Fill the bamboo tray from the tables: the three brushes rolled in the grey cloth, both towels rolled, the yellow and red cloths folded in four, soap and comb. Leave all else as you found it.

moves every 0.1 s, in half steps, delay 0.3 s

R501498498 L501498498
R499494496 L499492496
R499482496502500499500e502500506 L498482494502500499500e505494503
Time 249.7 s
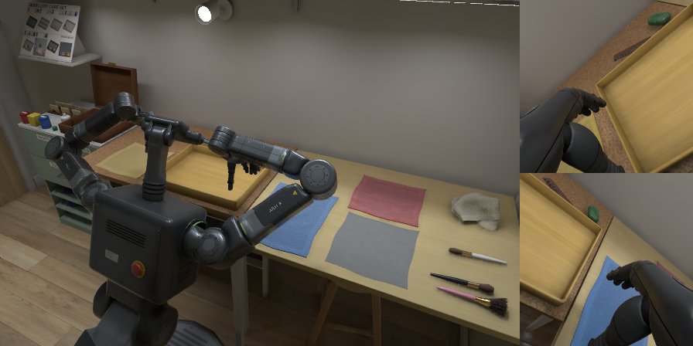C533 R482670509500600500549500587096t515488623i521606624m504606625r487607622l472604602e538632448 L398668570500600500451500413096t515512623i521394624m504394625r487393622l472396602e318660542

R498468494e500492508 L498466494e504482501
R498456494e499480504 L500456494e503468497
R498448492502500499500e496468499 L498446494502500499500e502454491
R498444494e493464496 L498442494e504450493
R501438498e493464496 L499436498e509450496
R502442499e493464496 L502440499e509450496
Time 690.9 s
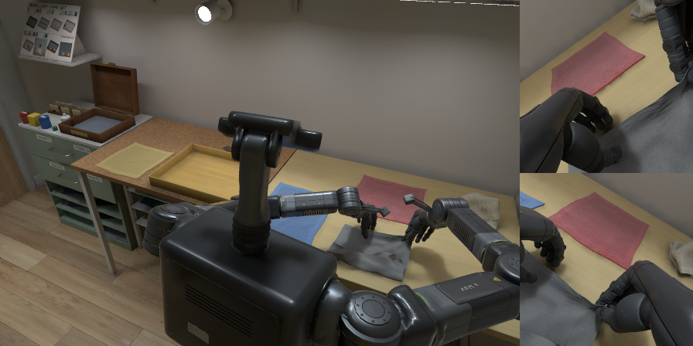C533 R618698464475597507535502594000t515541625i521551626m504547626r487547622l472549609e621637360 L593708482515598492443502418035t515478625i521428625m504428625r487427622l472426610e492666461

R494494493520500491500 L507500494484500508500e534470487
R494492493520500491500 L504502493485500506500e529478484
R494492493520500491500 L504500493487500505500
R495494495513500495500 L499500490e514486492
L493498487e498492507
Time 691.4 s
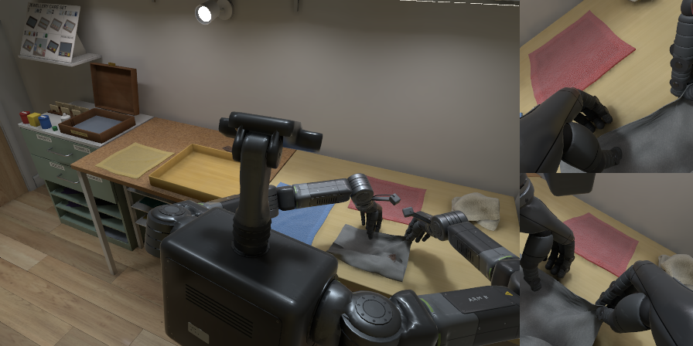C533 R618698464481595523534485593000t515541625i521551626m504547626r487547622l472549609e622638353 L595708481506597474444482419036t515478625i521427625m504428625r487427622l472425610e500658459

L488498487e487498514
L486498487e487498512
L488498485e488496511
L488498485e490496511
L490498484e490496509
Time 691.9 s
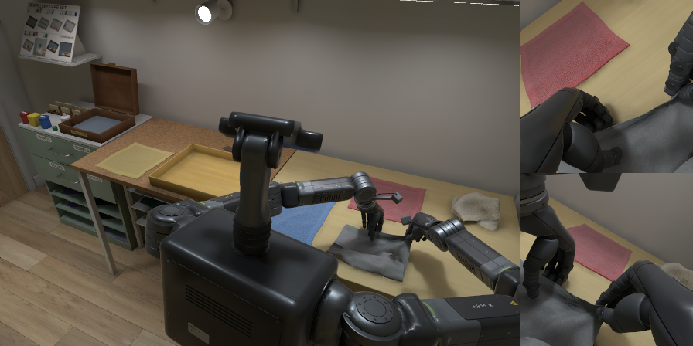C533 R618697463485594532533475591000t515541625i521551626m504547626r487547622l472549609e622640349 L595708478503595469445476420036t515478625i521427625m504428625r487427622l472425610e501655459

L488498487e492494508
L492498492
R496498499 L495498495r500500499
hold
hold
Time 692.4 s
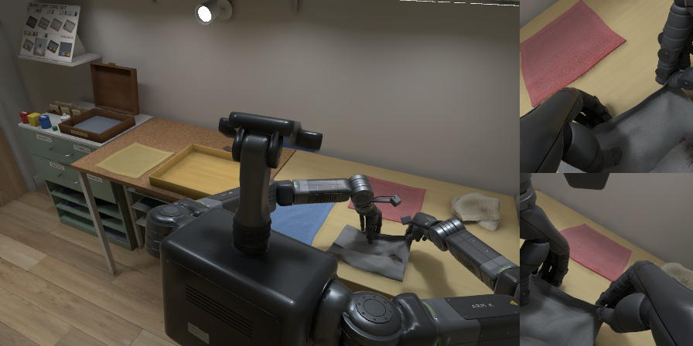C533 R618697463485594532533475591000t515541625i521551626m504547626r487547622l472549609e622640349 L593708475503595469445476420036t515478625i521427625m504428625r487427622l472425610e498654462

hold
Lr500500501
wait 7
L496498501499510498500t500499500r500504500l500503500
L495498505499520496500t500495499i500501500m500501500r500505500l500505500
L494498508498526494500t500491498i500504499m500502499
L494498508498528494500t500491498r500503500
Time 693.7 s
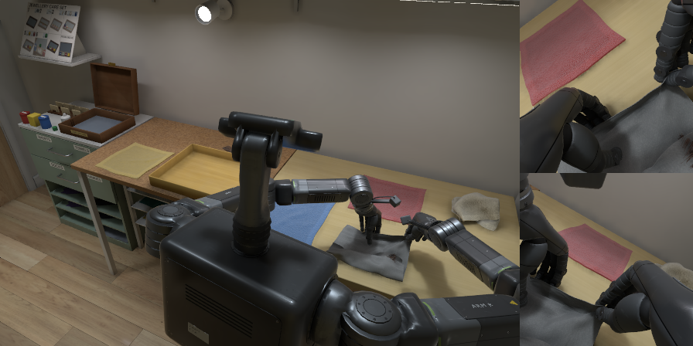C533 R617697463485594532533475591000t515541625i521551626m504547626r487547622l472549609e622640349 L593708474503595469444476421036t515478625i521427625m504428625r487427622l472425610e497654463

L494498508499528496500m500502500l500502500
L494498508499528496500
L493498506498528494500t500506502i500497501m500498501r500499500l500499500
L493498506498526494500t500501501i500500501m500499500r500501500l500501500
L489498505499516498500t500506501i500500501m500501500r500497500l500497500
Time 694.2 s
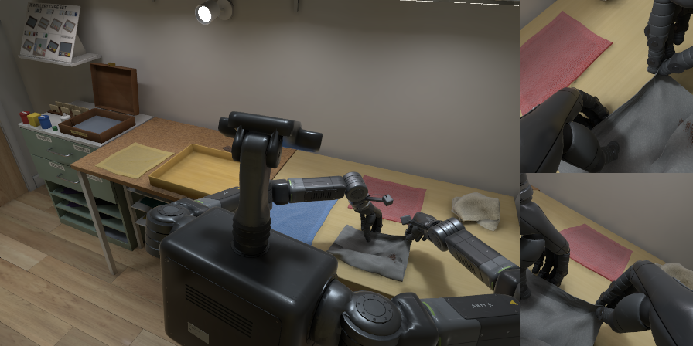C533 R617697463485594531533475591000t515541625i521551626m504547626r487547622l472549609e622640349 L592708476500595468429477434024t515469623i521431624m504430624r487433622l472430610e495655464

L485498506r500496500
L481498507501502502500m500501500
L479498507r500497500
L481498507
L481498507502500499500r500498500
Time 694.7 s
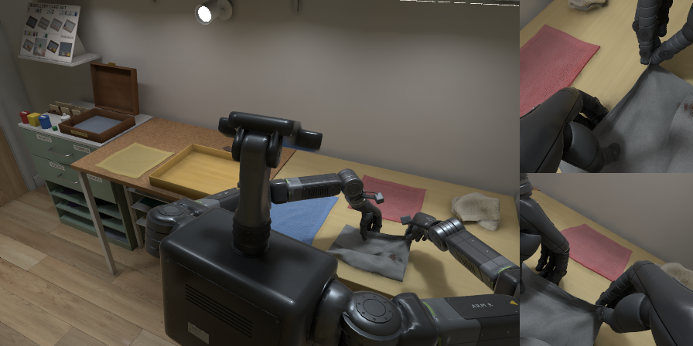C533 R617697463485594532533475591000t515541625i521551626m504547626r487547622l472549609e622640349 L590708478496594467418479447029t515475624i521431625m504431625r488431621l472429610e493656465

L481498507
L481498507
L481498507501500502500r500500501
L481498507
L483498506502500501500r500501501
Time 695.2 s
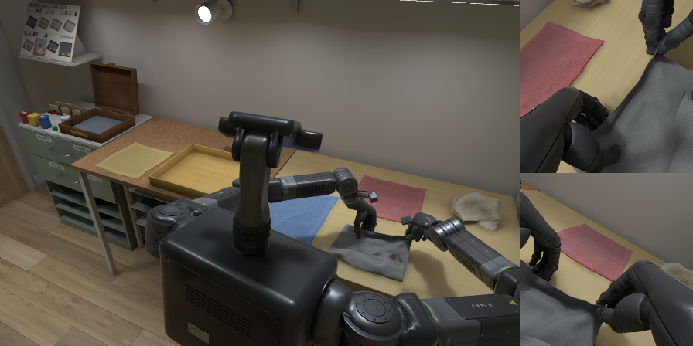C533 R617697463485594531533475591000t515541625i521551626m504547626r487547622l472549609e622640349 L586708480496595469418479447030t515475624i521431625m504431625r488429621l472428610e489657467

L483498506
L486498504
hold
Lr499500500
hold
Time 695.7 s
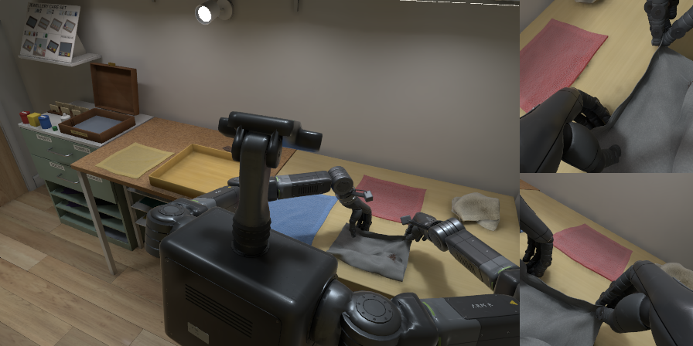C533 R617697463485594532533475591000t515541625i521551626m504547626r487547622l472549609e622640349 L582708482495595470418479447030t515475624i521431625m504431625r488430622l472428610e486657469

Lr500501499
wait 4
L494498502502496499500t500497500i500505500m500504500r500504500l500505500
L492498502506494498500e491494506
L489498505508490498500i500505500m500504500r500504500l500505499
L489496505508490498500t500497500i500505500m500504500r500504500l501506499
L489498505506490498500i500505500m500504500r500504500l500506500
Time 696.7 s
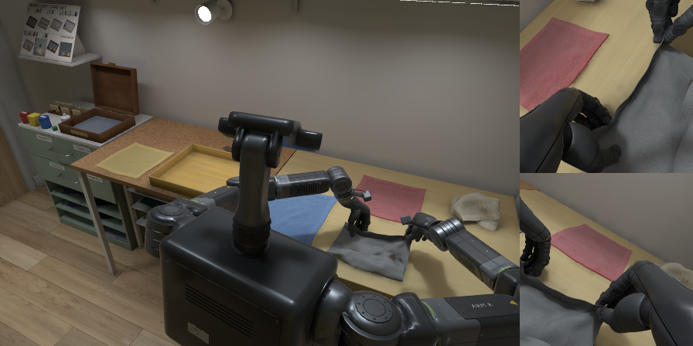C533 R617697463485594532533475591000t515541625i521551626m504547626r487547622l472549609e622640349 L582708482495595470418479446029t515475624i521432625m504431625r488431621l472429610e486657469

L491498504506490498500t500497500i500505500m500504500r500504500l500505500
L493498504508490498500t500497500i500505500m500505500r500504500l500505500
L494498502508490498500i500505500m500504500r500504500l500505500
L496498501508490498500t500497500i500505500m500505500r500504500l500505500
L499498502508490498500t500497500i500505500m500505500r500504500l500505500
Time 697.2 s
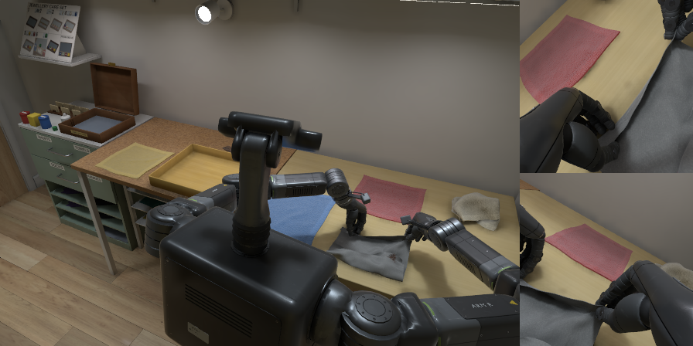C533 R617697463485594532533475591000t515541625i521551626m504547626r487547622l472549609e622640349 L580709483499597475423483439017t515471624i521440625m504438625r488438621l472438609e482657471

L499498502508490498500t500497500i500506500m500505500r500504500l501505500
L496498501508490498500t499496500i500506499m500505500r500504500l501505500
L496498501508490498500i500506498m500505500r500504500l500505500
L497498503508490498500t500496501m500505500r500504500l500504500
Lt500496501m500505500r500504500
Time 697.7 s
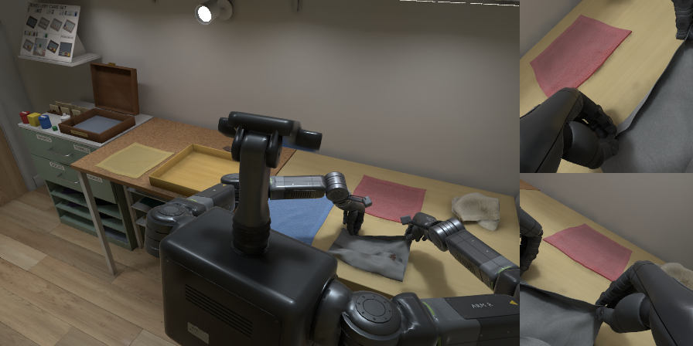C533 R617697463485594532533475591000t515541625i521551626m504547626r487547622l472549609e622640349 L580709484503598482429489430004t516466624i521448626m504446625r488445621l472446609e481657472

Lt500495500m500504500r500505500
Lt500493500r500504500
Lt500492499
Lt500492499
Lt500494498i499499500
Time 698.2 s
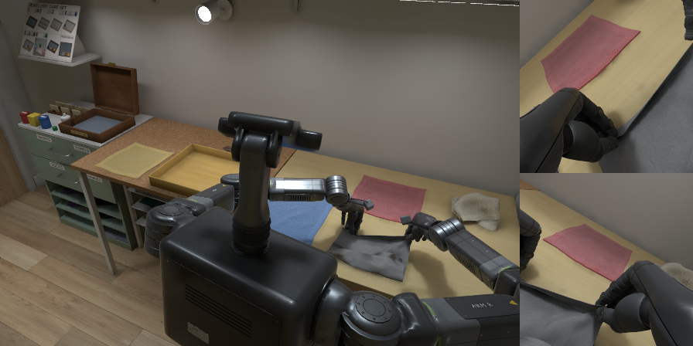C533 R617697463485594532533475591000t515541625i521551626m504547626r487547622l472549609e622640349 L580709485504599487433493427000t515462625i522452624m504452626r487451622l472451609e481657472

Lt501492497i499502500m500503499
Lt502489496i499504499m500504498
hold
hold
Li499505498
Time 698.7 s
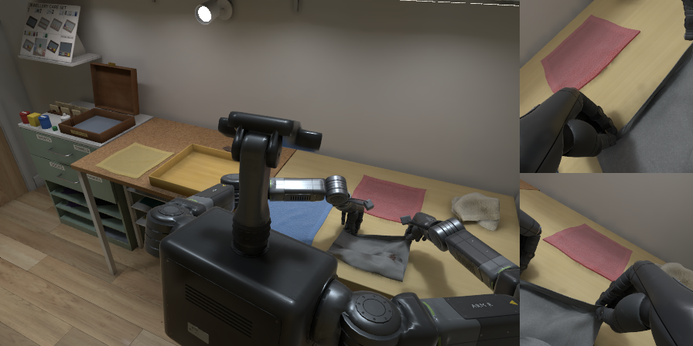C533 R617697463485594531533475591000t515541625i521551626m504547626r487547622l472549609e622640349 L580709485504599487433493427000t514458625i521449626m504452626r488453621l472451609e481657472

Lt502491497m501502499
L498496499502498499500t501499499i500498500m500495500r499493501l498494501
L498492499504496499500t501512500i500487501m499481503r499486501l498484501
L498490499505494497500t501520500i500486500m499480501r500474502l499478501
L498490499505494497500i500482500m500480500r500481500l501483500
L494492493509494496500t500512500i500489499m501490498r501489499l501492499
L491494490514492492500l502495499
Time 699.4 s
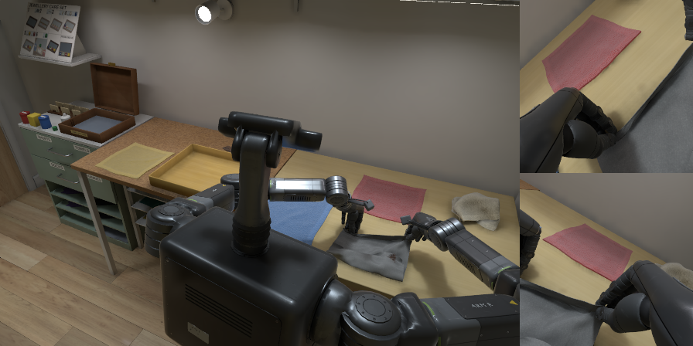C533 R617697463485594531533475591000t515541625i521551626m504547626r487547622l472549609e622640349 L580708485505599488434494425004t515462624i521443626m503443627r487444622l470442610e481657472

L488496487518490491500
L488496487518490491500
L491500490513494493500e494502502
L495504495507498496500e496502501
L498506499504500499500
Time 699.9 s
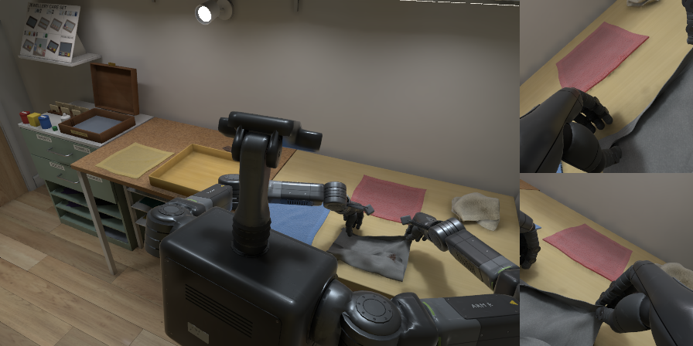C533 R617697463485594532533475591000t515541625i521551626m504547626r487547622l472549609e622640349 L579707484510599498438505421034t515477625i521429625m504429626r488428622l472427610e478658472

L497506497504500499500
hold
hold
hold
hold
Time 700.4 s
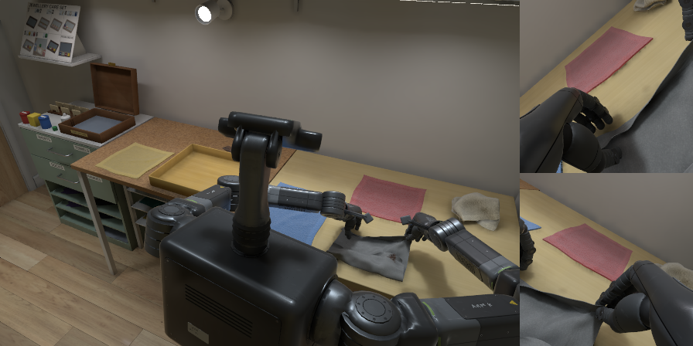C533 R617697463485594531533475591000t515541625i521551626m504547626r487547622l472549609e622640349 L578709483514599506441513420034t515478625i521429625m504429626r488428622l473426610e477660472

L498498501
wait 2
L501498504t500495500i500503500m500504500r500504500l500502500
L502498508t500493500i500505500m500506500r500505500l500504500
L503498512r500505500
L501498512t500495500i500505500m500506500r500505500l500504500
L501500512t500496500i500505500m500506500r500505500l500505500
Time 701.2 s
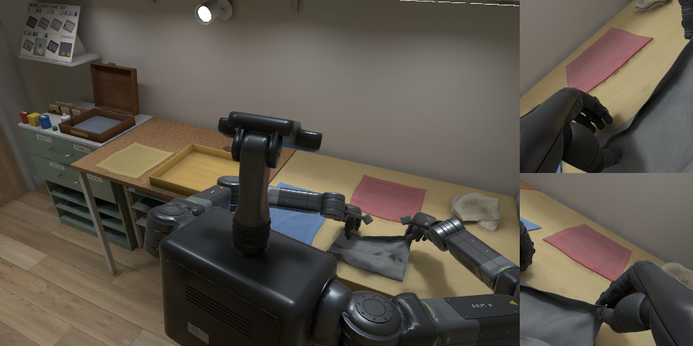C533 R617697463485594532533475591000t515541625i521551626m504547626r487547622l472549609e622640349 L578709483514599506441513420033t515477625i521429625m504429626r488429622l473426610e477660472

L503498510t500496500i500505500m500506500r500505500l500505500
L502496506t500495500i500505500m500506500r500505500l500505500
L499494502t500495500i500505500m500506500r500505500l500506500
L496494501t499495500i500505500m500506500r500505500l500506500
Lt499495500i500505500m500506500r500506500l500506500
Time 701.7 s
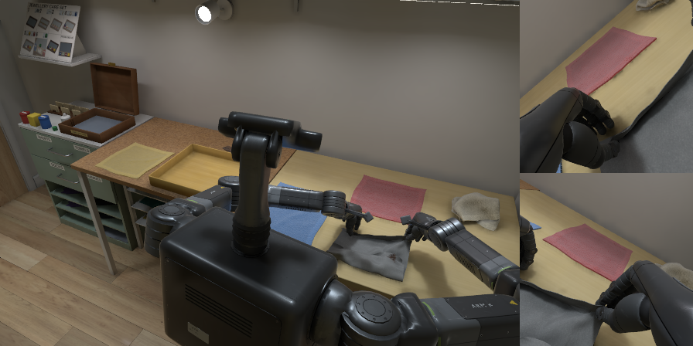C533 R617697463485594531533475591000t515541625i521551626m504547626r487547622l472549609e622640349 L579709486514599506441513420015t515468625i521437625m504439626r488437622l473434610e478660472

Lt500495500i500505500m500506500r500506500l500506500
Lt500495500i500505500m500506500r500506500l500506500
Lt500494500i500506500m500506500r500506500l500506500
Lt500493499i500506499m500505499r500506500l500506499
Lt500492499i500508498l500505499
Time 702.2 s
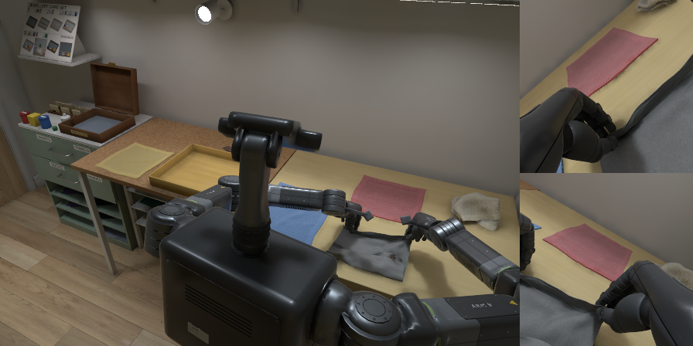C533 R617697463485594532533475591000t515541625i521551626m504547626r487547622l472549609e622640349 L579708486514599506441513420000t515461625i521444626m504448626r488445622l472442610e478659472

Lt501492497i499505498
Lt502488496i499507498m501505498
Lt502487495i499507497m501505497
L498494499
L495490497501500498500
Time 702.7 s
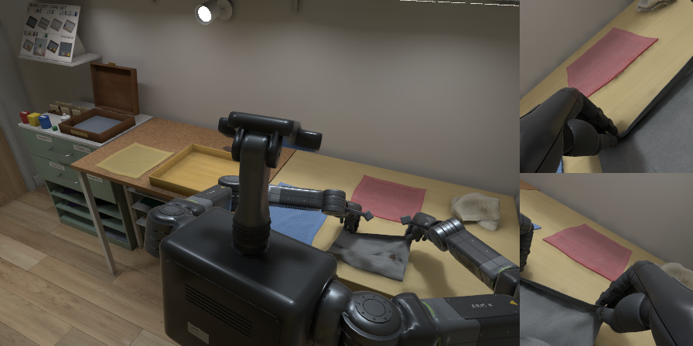C533 R617697463485594532533475591000t515541625i521551626m504547626r487547622l472549609e622640349 L579708486514599506441513420000t514460626i521448626m503451627r488453622l472451609e478659472

L493484496503500495500
L493482496
L493482496503500495500
L495482495
L493482496503498497500
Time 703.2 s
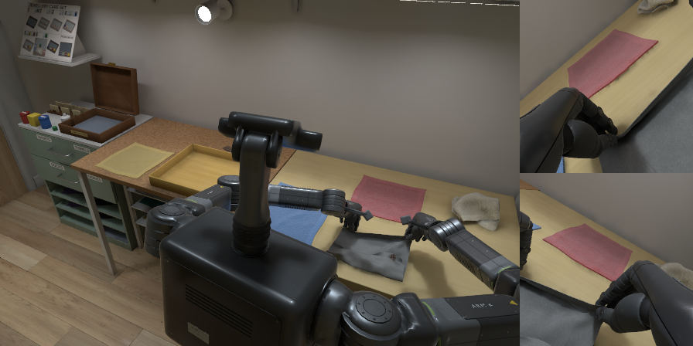C533 R617697463485594532533475591000t515541625i521551626m504547626r487547622l472549609e622640349 L579707486516598507441515420000t515459625i522449626m504452626r488453622l472451609e477659473

L493480496503498497500
L493482496503500495500
L493482496
L495486495501500498500e497492505
Le501492502
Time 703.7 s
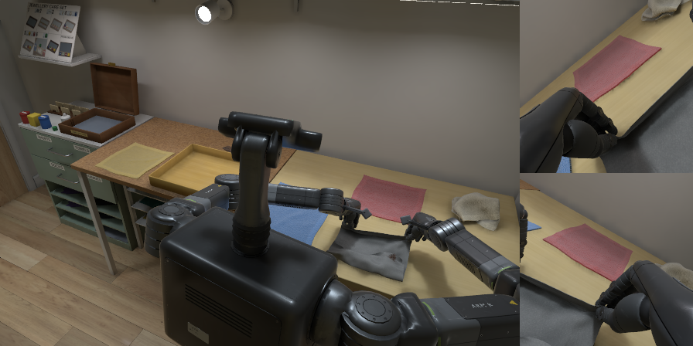C533 R617697463485594532533475591000t515541625i521551626m504547626r487547622l472549609e622640349 L578703485518598509442518420000t515458625i522449626m504452626r488453622l472451609e476659473

hold
hold
hold
hold
R493494496500498494500 L493490496501500498500
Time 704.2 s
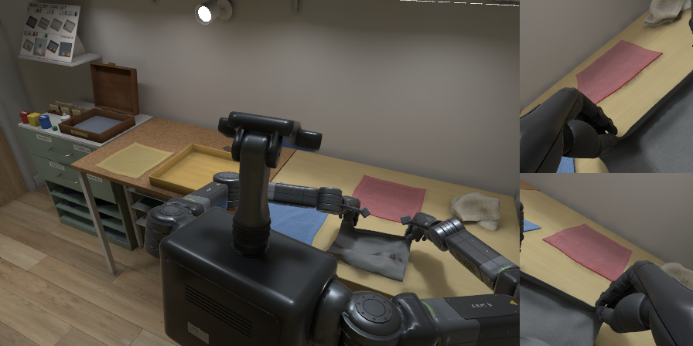C533 R617697463485594532533475591000t515541625i521551626m504547626r487547622l472549609e622640349 L577701484520597510443520421000t515458625i522449626m504452626r488453622l472451609e475657474

R489490490499498488500 L490482492503500495500
R486486487498498486500 L487478491505500495500i499506498
R489486488496498486500 L489478490505500497500
R489486488497498488500 L489478490505500497500
R489486488497498488500 L489478488505500497500
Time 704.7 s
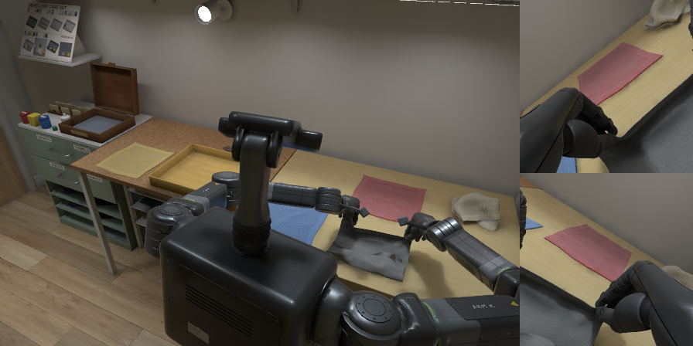C533 R616696462490595531531474591000t515541625i521551626m504547626r487547622l472549609e623640348 L576698483522597512443523421000t515458625i522449626m504452626r488453622l472451609e473657475

R488486487500500492500 L488480487505500497500
R488486485503500495500 L488482485505500497500
R489486482505500497500 L488482485505500497500
R489486482505500497500 L487482483505500497500
R489486482 L489482480
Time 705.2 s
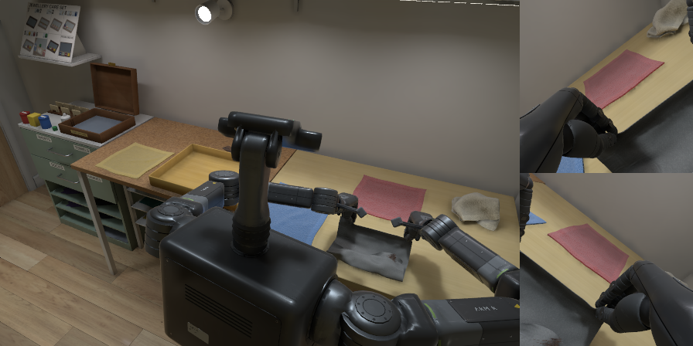C533 R614693459497595530528472592000t515541625i521551626m504547626r487547622l472549609e623639346 L574694481525595516444528422000t515457624i521449626m504452626r488453622l472451609e471657475

R490486484504500499500 L489482482504500499500e499490502
R490486484506500498500 L490482484506500498500e499490504
R487486483505500497500 L487482483505500497500
R487488481505500497500 L487488481505500497500
R487488481505500497500e501496479 L486488479505500497500
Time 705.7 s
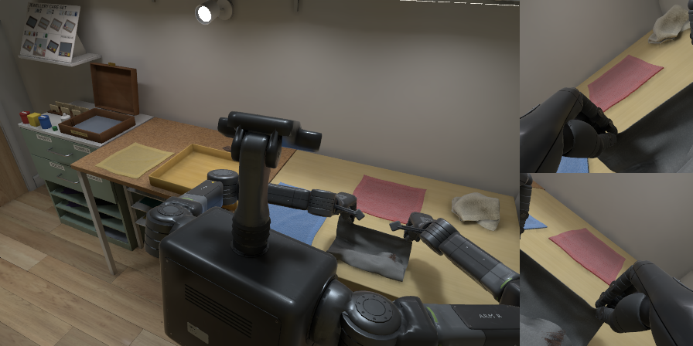C533 R612690456499594533528468591000t515541625i521551626m504547626r487547622l472549609e623640342 L572690477527594519444532423000t515457624i521449626m504452626r488453622l472451609e470656476

R488490478505500497500 L486492477506500498500
R486490479505498497500 L486492479506500498500
R486492479506500498500 L486492479506500498500
R486492479506500498500 L486490479505500497500
R486490479505500497500 L486490479505500497500
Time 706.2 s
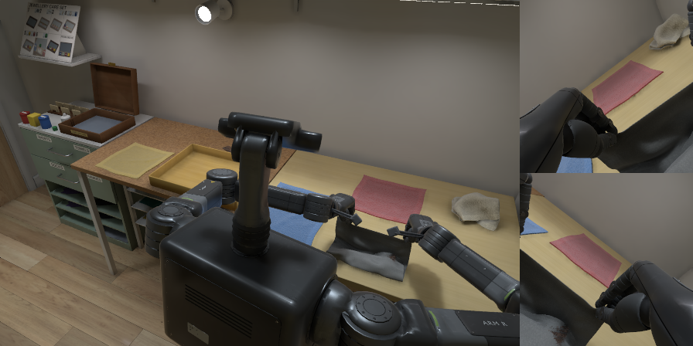C533 R609688450502592538526463589000t515541625i521551626m504547626r487547622l472549609e623640335 L569687472529592525445537425000t515457624i521449626m504452626r488453622l472451609e469656476

R486490479505500497500 L487490481505500497500
R490492486 L491494488
hold
L498498499
hold
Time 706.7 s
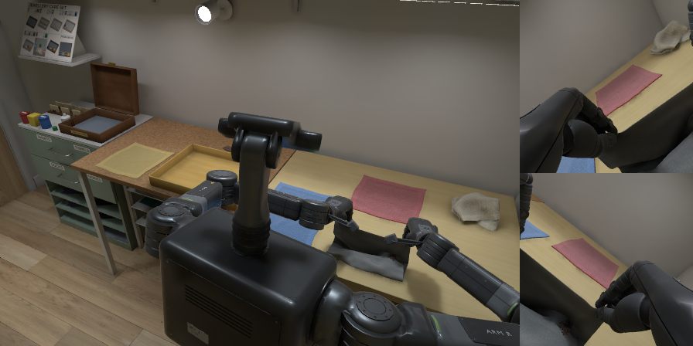C533 R607686446503591542526459587000t515541625i521551626m504547626r487547622l472549609e623641330 L567686468531591528446541427000t515457624i521449626m504452626r488453622l472451609e469657476

hold
hold
R494496493502500499500 L495496495502500499500
R493492489 L491494490e502492501
R490492486503500497500 L490492486504500499500
R490490486503500497500 L490490486
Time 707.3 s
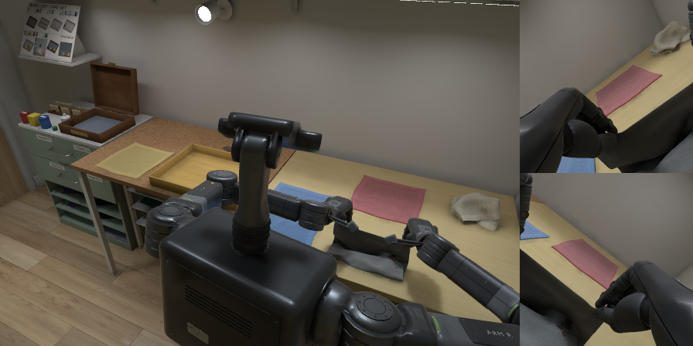C533 R607686446503591542526459587000t515541625i521551626m504547626r487547622l472549609e623641330 L566686467531591528446541427000t515457624i521449626m504452626r488453622l472451609e469657476

R490492484503500497500 L490494486504500499500
R492490486504500499500 L491492488503500497500
R490492486504500499500 L493494487503500497500
R490492486504500499500 L491494488503500497500
R490494486503500497500 L490496486504500499500
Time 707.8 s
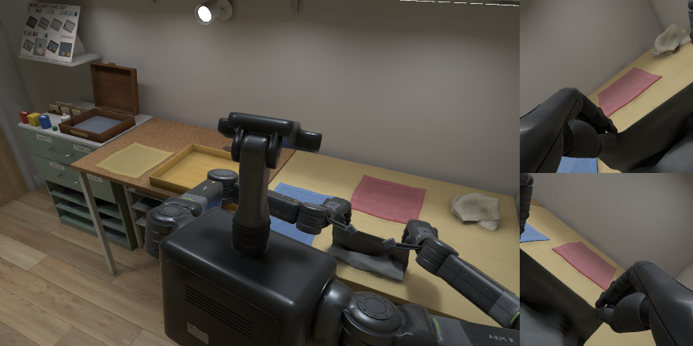C533 R605684442505589545525455586000t515541625i521551626m504547626r487547622l472549609e622641326 L565684464532589531447544428000t515457624i521449626m504452626r488453622l472451609e470656476

R490496486 L490498486504500499500
R490498484503500497500 L490500486504500499500
R492500484 L490500486504500499500
R490500486504500499500 L490500486504500499500
R490498486504498499500 L491500488503500497500
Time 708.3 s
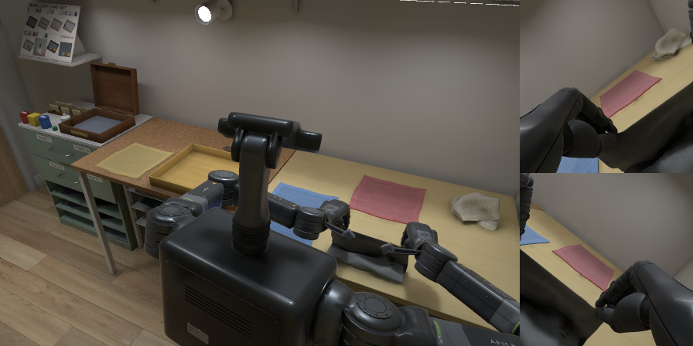C533 R603683439506588547524453585000t515541625i521551626m504547626r487547622l472549609e621642322 L563684461534588534448547429000t515457624i521449626m504452626r488453622l472451609e470657476

R490498486503498497500 L491502488503500497500
R492498486503500497500 L491502488
L494500491502500499500
hold
hold
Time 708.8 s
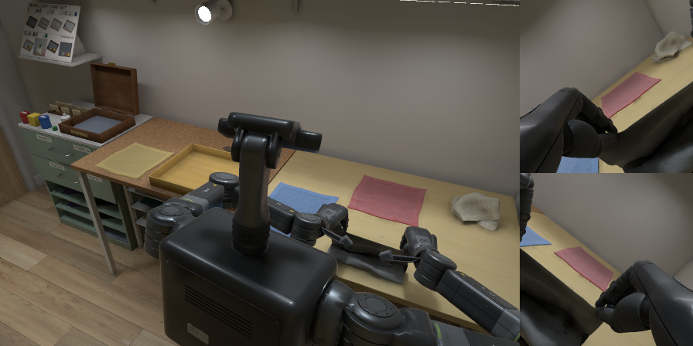C533 R601684436507586550523450584000t515541625i521551626m504547626r487547622l472549609e620642319 L561684458535586536448550431000t515457624i521449626m504452626r488453622l472451609e471659475

hold
hold
R494502493503500497500 L494502493504500499500
R490508486507500496500 L490508486507500496500
R489512480507500496500 L489512480507500496500e503508497
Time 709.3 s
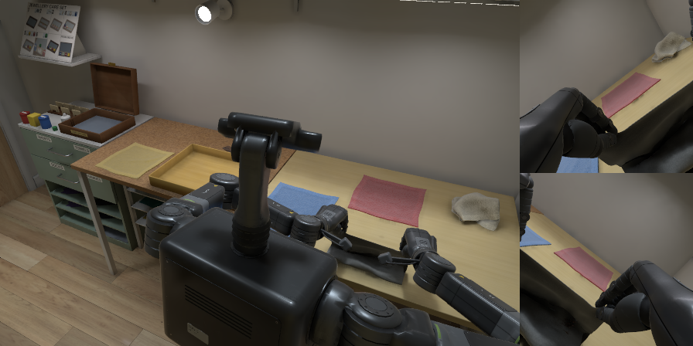C533 R601684435507586550523450583000t515541625i521551626m504547626r487547622l472549609e620642318 L561684458535586537448550431000t515457624i521449626m504452626r488453622l472451609e471659475

R489512480507500496500 L487510483507500496500
R489510482507500496500 L487510483507500496500
R490512484510500497500 L489514482509500496500
R490510484510500497500 L489512482509500496500
R487512483507500496500 L490512484507500496500
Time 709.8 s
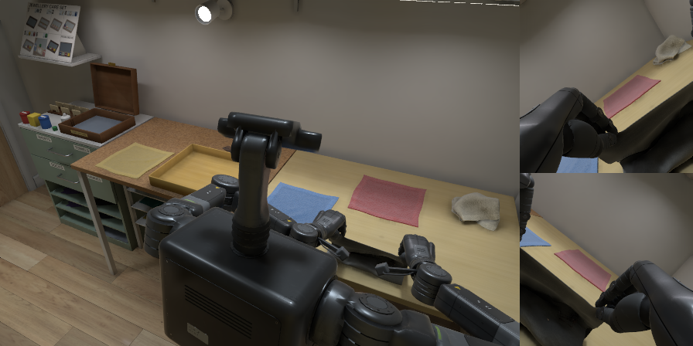C533 R599687432510583555522444580000t515541625i521551626m504547626r487547622l472549609e619644314 L559687454538583541450556434000t515457624i521449626m504452626r488453622l472451609e472661474

R490512484507500496500 L490512486507500496500
R491514488505500497500 L491514488
R493514489505500497500 L491514488506500498500
R491514490505500497500 L491514490506500498500
R493514489506500498500 L491514490505500497500
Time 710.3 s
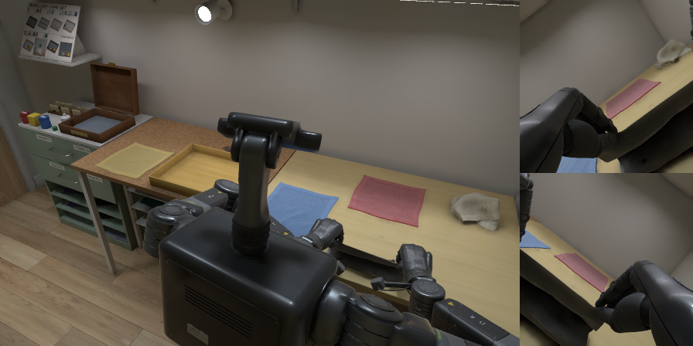C533 R597690428513579561520438576000t515541625i521551626m504547626r487547622l472549609e618646311 L557691451540579547452562438000t515457624i521449626m504452626r488453622l472451609e473665472

R493514489506500498500 L493514489505500497500e507506494
R493512489505500497500 L493514487505500497500
R491512488505500497500 L493514489506500498500
R491514488505500497500 L491514490506500498500
R491514490505500497500 L491512490505500497500
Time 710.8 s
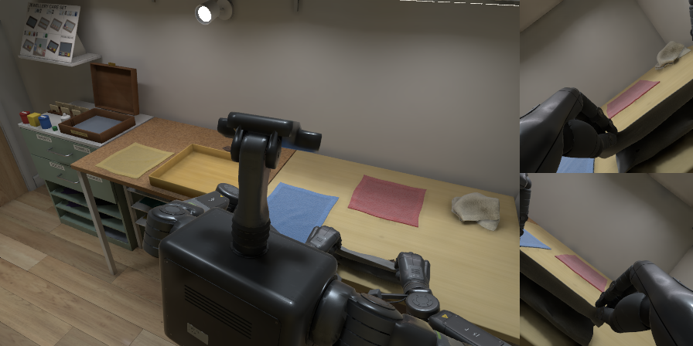C533 R596693426514576564519435573000t515541625i521551626m504547626r487547622l472549609e617647310 L556694448542576550453565441000t515457624i521449626m504452626r488453622l472451609e473667471

R494514493505500497500 L492514492505500497500
R494516493506500498500 L494516493505500497500
R497516495 L497516495506500498500
R497516495503500497500 L497516495504500499500e497520490
R497514497505500497500 L495516495504500499500e491524490
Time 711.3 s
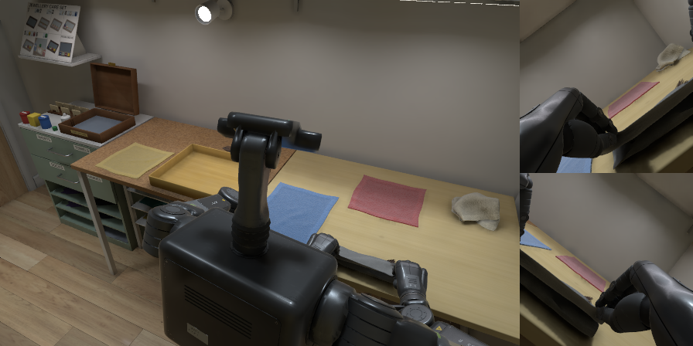C533 R595697424516572567517431570000t515541625i521551626m504547626r487547622l472549609e616649310 L554698446544572553455569444000t515457624i521449626m504452626r488453622l472451609e474670469

R495516495 L493518496503500497500e489528488
R495516495504500499500 L495516495505500497500e491526488
R497516495503500497500 L497516495505500497500e490526486
R497510497 L497508497
R498502499502500499500
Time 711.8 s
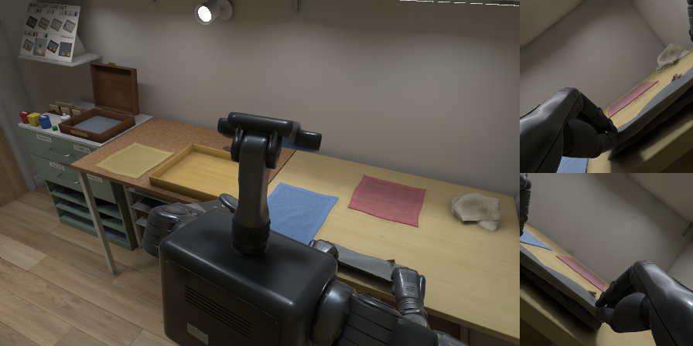C533 R594702423517570570516428568000t515541625i521551626m504547626r487547622l472549609e616652310 L554702445545570556456572446000t515457624i521449626m504452626r488453622l472451609e473674467

hold
hold
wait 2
R500498500
L499500502
hold
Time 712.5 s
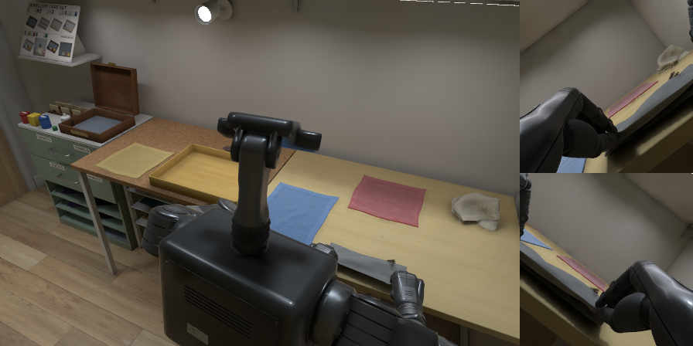C533 R594704422518568571515427566000t515541625i521551626m504547626r487547622l472549609e615654310 L554704445546568557456573448000t515457624i521449626m504452626r488453622l472451609e471678465

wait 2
R498500499501500498500 L495500497e497510495
R495504495 L494504493502500499500e494518491
R494508493504500499500 L494506491504500499500e491522488
R494506493504500499500 L494506491e490522486
R495506495504500499500 L494506491503500497500e488522487
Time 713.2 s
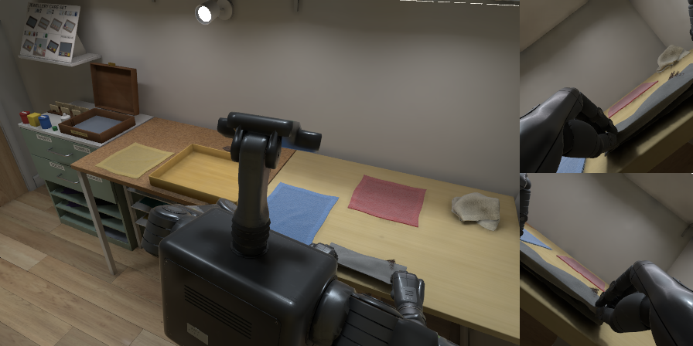C533 R594704422518568571515426566000t515541625i521551626m504547626r487547622l472549609e615654310 L554704445546568557456573448000t515457624i521449626m504452626r488453622l472451609e470679465

R495506495 L494506493e488520487
R495508497502500499500 L495508497e489520488
R498508501e502502508 L498508499e489518488
R499510502 L498510499e487518489
R501508502 L498506501e489514488
